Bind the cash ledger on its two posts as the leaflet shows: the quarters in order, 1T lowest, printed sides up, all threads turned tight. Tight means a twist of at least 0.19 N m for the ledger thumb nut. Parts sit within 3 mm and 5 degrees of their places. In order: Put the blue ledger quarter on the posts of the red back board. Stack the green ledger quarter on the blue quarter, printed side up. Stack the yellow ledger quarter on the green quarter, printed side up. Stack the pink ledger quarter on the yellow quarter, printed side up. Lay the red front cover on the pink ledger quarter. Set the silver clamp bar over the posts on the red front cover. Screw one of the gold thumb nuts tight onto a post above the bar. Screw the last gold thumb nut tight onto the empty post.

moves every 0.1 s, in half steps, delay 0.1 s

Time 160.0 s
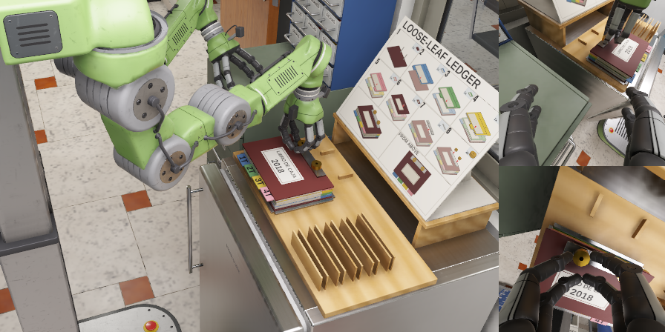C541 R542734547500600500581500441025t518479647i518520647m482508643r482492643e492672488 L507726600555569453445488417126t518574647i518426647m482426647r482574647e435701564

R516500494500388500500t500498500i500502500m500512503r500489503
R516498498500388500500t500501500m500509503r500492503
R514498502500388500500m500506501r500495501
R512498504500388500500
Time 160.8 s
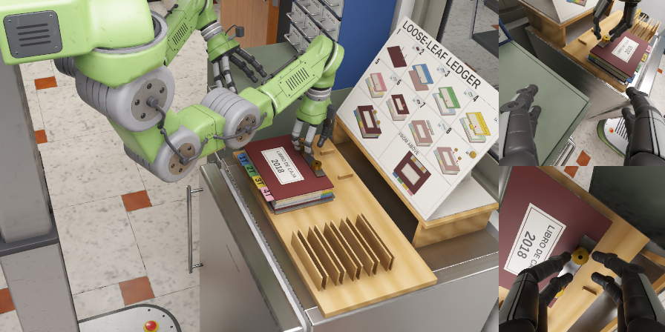C541 R549734549499600500548500588030t518477647i518523647m482522646r482478646e497675491 L507726600555569453445488417126t518574647i518426647m482426647r482574647e435701564

R500498514502388500500e506512514 Le502498502
R496498514502390500500
R492498512502390498500
R488498510502388498500
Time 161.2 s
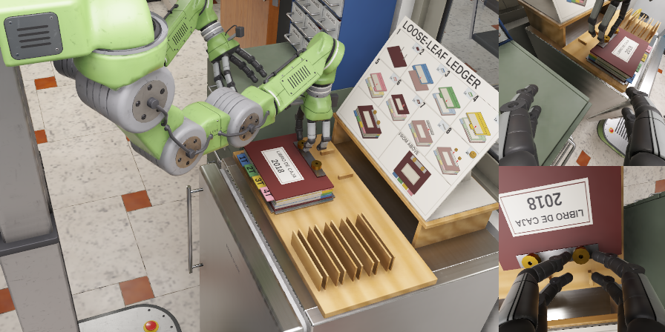C541 R549735552499600500466500594030t518477647i518523647m482522646r482477646e498677494 L507726600555569453445488417126t518574647i518426647m482426647r482574647e435701564

R486498508500388500500
R484498506500390500500
R482500504500390500500
R482498500502388500500
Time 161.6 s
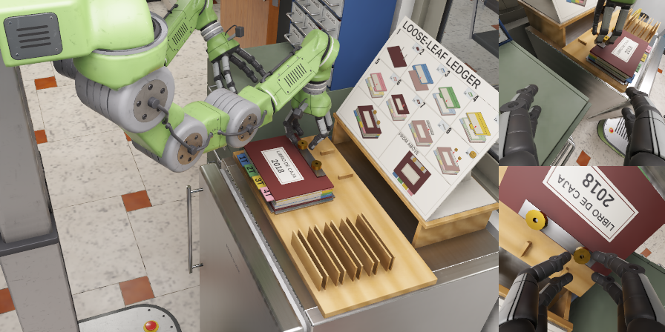C541 R546734555500600500404500527030t518477647i518523647m482522646r482477646e497680496 L507726600555569453445488417126t518574647i518426647m482426647r482574647e435701564

R482498496502388500500
R482498492500390500500
R484498488500390500500t500504500i500496500m500498501r500502501
R486502486500388500500t500506500i500494500m500496501r500504501
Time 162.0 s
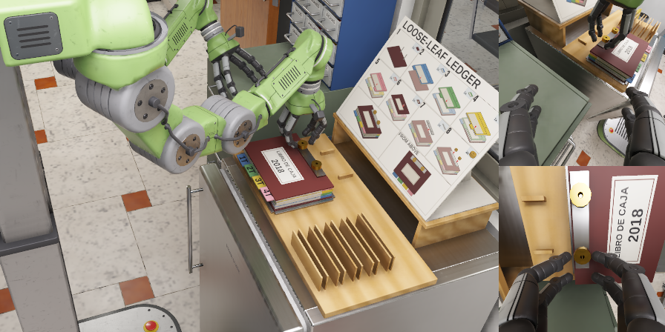C541 R543734555500600500411500455030t518477647i518523647m482522646r482477646e495682495 L507726600555569453445488417126t518574647i518426647m482426647r482574647e435701564

R488504484500388500500i500494499r500505500
R492500482500390500500t500506500i500498500m500494500r500506500
R496498482500396500500t500502499i500497499m500498499r500502499
R498500488500436500500t500510496i500485494m500488495r500512495
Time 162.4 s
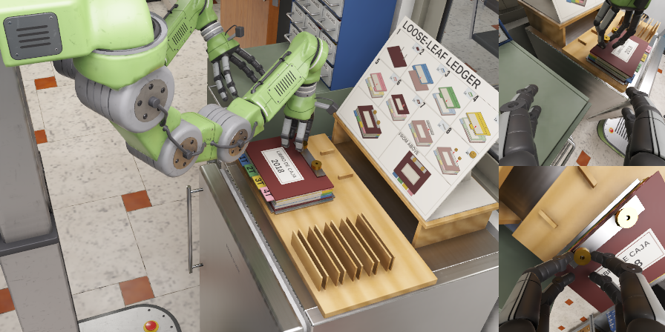C541 R540735551500600500484500401022t519482648i518521647m482518647r482483647e493687492 L507726600555569453445488417126t518574647i518426647m482426647r482574647e435701564

R500500494500478500500t500517492i500473488m500478489r500522489
Rt500519492i500471487m500477489r500523489
Rt500512495i500480492m500493497r500507497
R498496498502508500500t500509496i500484494m500499500r500501500
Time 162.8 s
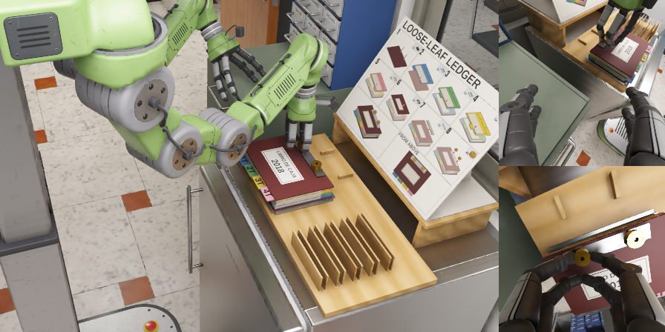C541 R540735551500600500504500400019t519483646i518519646m482506641r482494641e493688492 L507726600555569453445488417126t518574647i518426647m482426647r482574647e435701564

R498496504502548500500
R500498512500590500500t500510496i500484495r500501500
R504498514500608500500t500512496i500483494m500496499r500503499e510486516 Le502498502
R508496512500610500500t500514494i500480492m500493497r500506497
